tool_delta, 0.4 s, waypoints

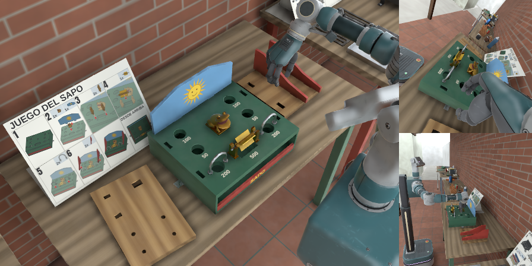R 251 933 1006, 1 100 0, -77 1 -63, 40, tips 15 19 124, 23 74 125, 6 74 126, -10 40 66, -22 39 59. Base. Camera 1152, -1 77 64, 100 1 0

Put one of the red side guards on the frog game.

R500500500500500500499t500500500i500500500m500500500r500500500l501500499 B527423500
